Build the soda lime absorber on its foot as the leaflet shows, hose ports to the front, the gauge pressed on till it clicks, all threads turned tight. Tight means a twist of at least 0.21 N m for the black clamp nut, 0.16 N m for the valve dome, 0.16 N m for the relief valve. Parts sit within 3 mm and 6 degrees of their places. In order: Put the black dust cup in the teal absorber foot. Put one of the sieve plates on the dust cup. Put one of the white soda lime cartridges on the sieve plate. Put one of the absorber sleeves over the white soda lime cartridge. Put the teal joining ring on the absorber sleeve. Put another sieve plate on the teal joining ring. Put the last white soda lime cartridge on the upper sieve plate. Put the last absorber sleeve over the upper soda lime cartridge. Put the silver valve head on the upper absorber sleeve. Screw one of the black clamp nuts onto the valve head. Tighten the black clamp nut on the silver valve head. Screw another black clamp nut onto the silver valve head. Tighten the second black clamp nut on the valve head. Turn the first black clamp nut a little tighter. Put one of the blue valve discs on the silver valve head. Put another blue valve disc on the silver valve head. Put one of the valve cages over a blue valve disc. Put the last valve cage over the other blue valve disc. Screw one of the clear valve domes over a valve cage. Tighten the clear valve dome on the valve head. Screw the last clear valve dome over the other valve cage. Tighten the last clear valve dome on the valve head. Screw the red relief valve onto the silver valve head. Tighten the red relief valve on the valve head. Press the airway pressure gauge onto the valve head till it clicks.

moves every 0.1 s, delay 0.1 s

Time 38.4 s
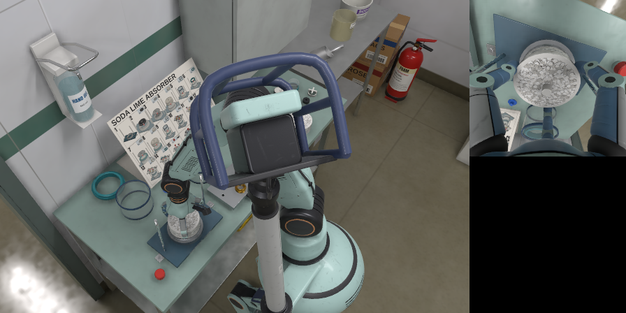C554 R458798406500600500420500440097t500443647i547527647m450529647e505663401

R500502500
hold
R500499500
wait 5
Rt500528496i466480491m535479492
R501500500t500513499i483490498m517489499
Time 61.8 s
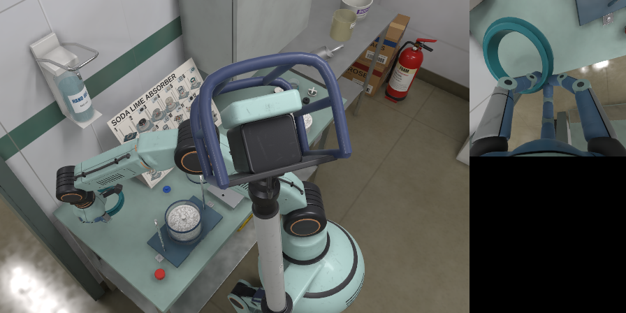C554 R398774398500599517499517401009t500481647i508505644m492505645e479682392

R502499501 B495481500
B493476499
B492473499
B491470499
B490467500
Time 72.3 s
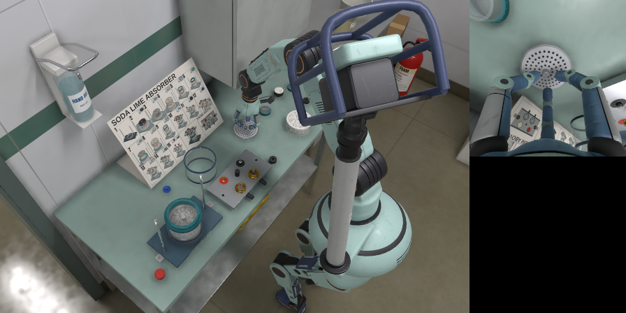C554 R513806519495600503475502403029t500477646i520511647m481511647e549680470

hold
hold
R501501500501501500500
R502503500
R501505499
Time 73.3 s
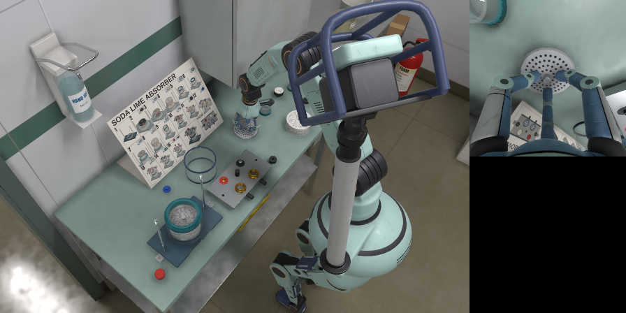C554 R513810519495600504474503404029t500477646i520511647m481511647e548682471

R500505501
R500504500
hold
hold
R499500501
R498500501t500505500i496498500m505498500
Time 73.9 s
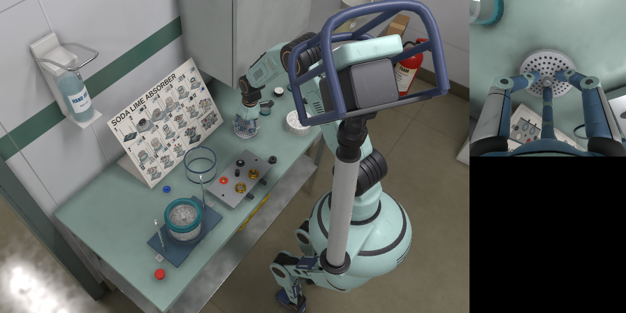C554 R513812520495600505474503404029t500477646i519511646m481511647e548683472

hold
Rt500505500i496498500m505497500
Rt500505500i496498500m505497500
Rt500505500i496498500m505497500
Rt500505500i496497500m505497500
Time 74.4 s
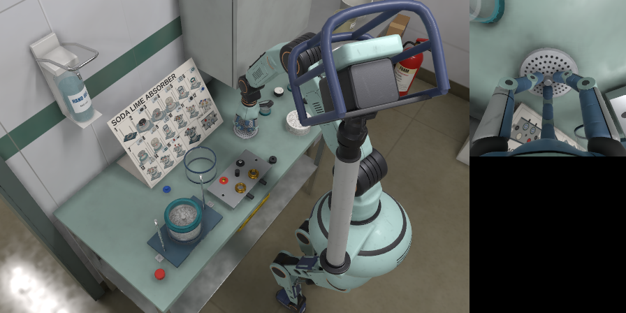C554 R512812520495600505474503404015t500485647i514509647m487508647e547683472

Rt500505500i496497500m505497500
Rt500499500i496497500m500499499
Rt500506497i493496496m508495495
Rt500512493i486492490m516490489
Rt500513493i487493491m516491490
Rt500512494
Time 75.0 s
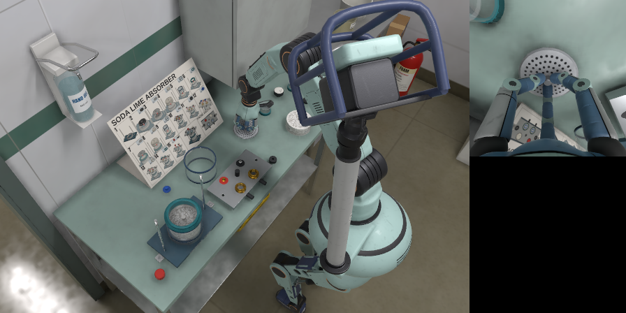C554 R512812520495600505474503404009t500488646i511506646m490506646e547683472

hold
Rm515491491
hold
R500499500501500501500
R501495500505500507500
R501490499509500511500
R501485498508500509500
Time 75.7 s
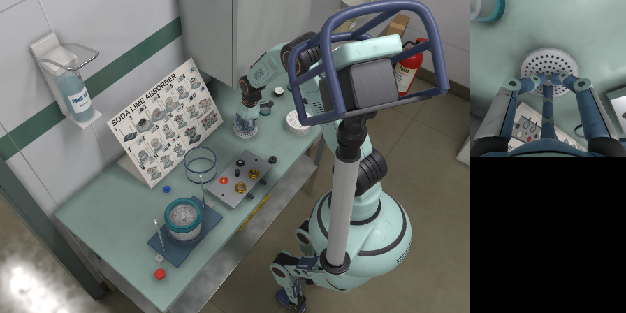C554 R512810520488599510473506404008t500488646i511507646m490506646e550679469

R499482496505500505500
R494481491
R488480483
R481480473499499499500
R476480464
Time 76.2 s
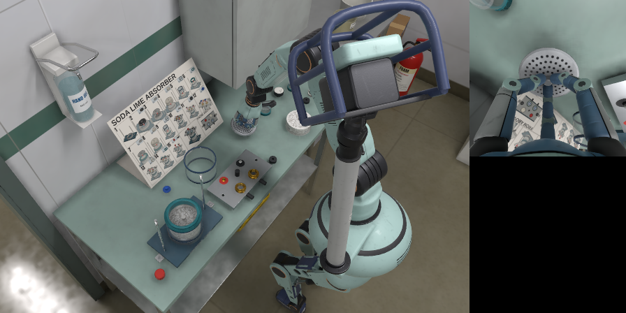C554 R508800514482597516473511404008t500488646i511507646m490506646e553672460

R472481459498499499500t500513494i485491491m516490490
R470482457498498498500t500514492i484490489m518489488
R470483457498498498500t500516491i482489488m520488487
R470483458498498498500
R469484457498498498500
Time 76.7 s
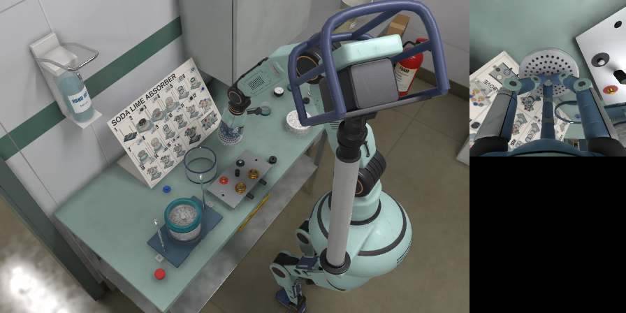C554 R493790492485598513476509403008t500488646i511507646m490506646e551667448

R469486456498498498500
R468487456498498498500
R468489456498498498500
R468491455497498499500
R468492456497497499500
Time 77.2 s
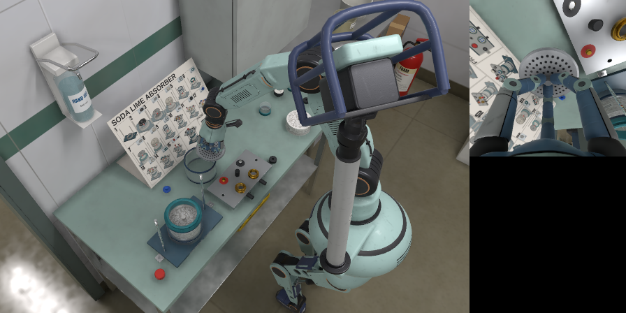C554 R476783468488599511480508402008t500488646i511507646m490506646e546667439

R469492456498498498500
R469492455498498498500
R471492454498498499500
R474493453498498499500
R481493451498498498500
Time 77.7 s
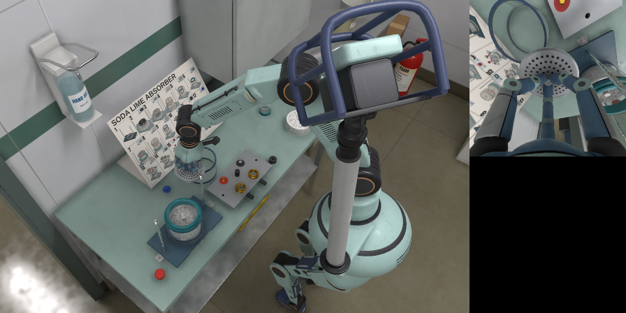C554 R459779443491599507484506402008t500488646i511507646m490506646e536671431

R489494451498498499500
R497495451498499499500
R504496452498499499500
R507499459
R507503467
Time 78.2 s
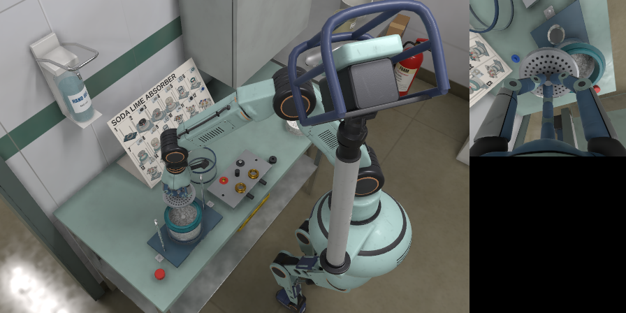C554 R456776416494600504486504401008t500488646i511507646m490506646e535672422

R505507478
R504509487t500513493i485490490m516489490
R502506494t500511494i488492492m513491492
R501502498
hold
